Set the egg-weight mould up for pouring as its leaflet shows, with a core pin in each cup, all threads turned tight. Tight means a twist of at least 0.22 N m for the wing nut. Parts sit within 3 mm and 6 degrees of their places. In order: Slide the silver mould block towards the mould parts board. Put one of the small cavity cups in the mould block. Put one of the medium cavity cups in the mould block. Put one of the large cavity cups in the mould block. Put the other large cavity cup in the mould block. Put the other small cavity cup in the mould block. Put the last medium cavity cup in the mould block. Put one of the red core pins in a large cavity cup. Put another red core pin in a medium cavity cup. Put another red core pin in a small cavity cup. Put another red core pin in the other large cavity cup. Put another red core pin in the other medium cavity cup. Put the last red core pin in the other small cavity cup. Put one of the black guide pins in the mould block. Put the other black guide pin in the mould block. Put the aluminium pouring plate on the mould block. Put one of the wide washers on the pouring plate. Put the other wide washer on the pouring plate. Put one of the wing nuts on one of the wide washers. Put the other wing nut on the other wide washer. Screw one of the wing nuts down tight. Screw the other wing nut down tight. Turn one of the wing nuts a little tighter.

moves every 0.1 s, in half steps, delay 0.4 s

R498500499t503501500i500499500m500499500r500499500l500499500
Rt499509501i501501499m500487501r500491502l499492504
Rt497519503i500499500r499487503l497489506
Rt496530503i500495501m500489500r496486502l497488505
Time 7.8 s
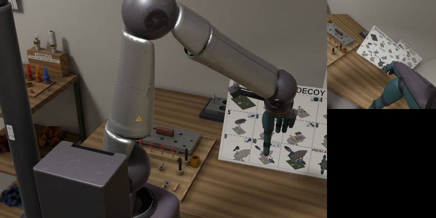C530 R568659489500600500537500593096t515488623i521606624m504606625r487607622l472604602e493557439

Rt499531500i500493501m500495499r496486501l497488504
Rt502533496i500495501r498486500l498488503
Rt505532492i500495500r501487500l499488502
Rt506530489i500494501r502487499l499488502
Rt506527485i500495500r502487498l501488501
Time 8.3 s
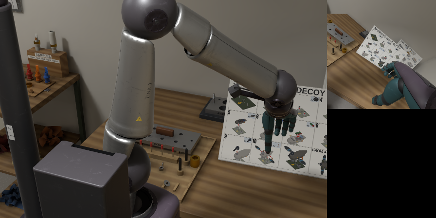C530 R568659489500600500537500593070t513512627i521602625m504593626r485592624l469591608e493557439

Rt506525482i500495500r501487497l503489500
Rt505522480r501488497l504489499
Rt505518480i500499500r502488496l504490499
Rt503512485r502488495l504490498
Rr502489495l504490497
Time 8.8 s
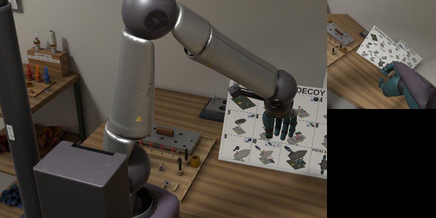C530 R568659489500600500537500593017t520560612i521593626m504591625r486570623l467572612e493557439

Rr501489494l504490497
Rt503502496r501490494l504490496
Rt503501498r501490493l504490496 B502504500
Rt504500499r502491493l504491495 B505514500
Rt504499500r501491492l503491495 B511527501
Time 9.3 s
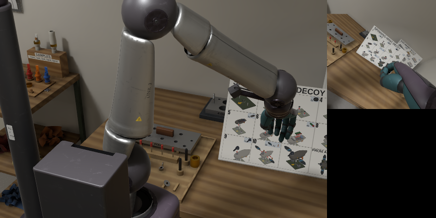C530 R568659489500600500537500593000t527581591i521592625m504591625r488551616l474555609e493557439

Rt505499501r501492492l505492495 B516541501
Rt504499500r501492491l506492494 B521551501
Rt503502497r501493491l507493494 B523558501
Rr501493491l508494494 B524560502
Rt502502497r501494491l508498495 B523558502
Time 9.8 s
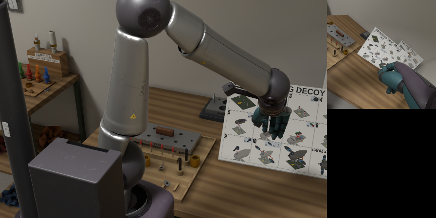C530 R563659494500600500537500593000t533581590i521591625m504591625r490535604l475542603e489557443

Rt503501498r501496492l507500496 B521552501
Rt503500498r500498494l506501497 B518543501
Rt504500498r500499495l505502498 B513532501
Rt504500498r500500495l505502498 B508519500
Rt503501498r500500495l505502498
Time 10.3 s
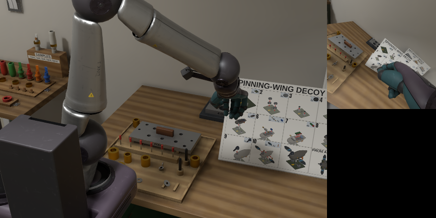C530 R539659517500600500536500593000t537583587i521591625m504591625r492524590l481529593e467557464

Rt503501498r500500496l505502498
Rt503501498r500500496l505502498
Rt503501498r499500496l505502498
Rt503501498r499501496l504502498
Rt503501498r499501496l504502498
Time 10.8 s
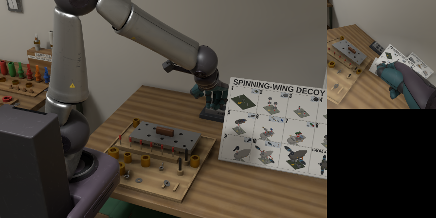C530 R530659526500600500536500593000t543583584i521591625m504591625r492524582l483528589e456557475

Rt503501498r500501496l504502498
Rt502501498r500501496l504501497
Rt502501498r499501496
Rt502501498r499501496l504502497
Rt502501498r499501496
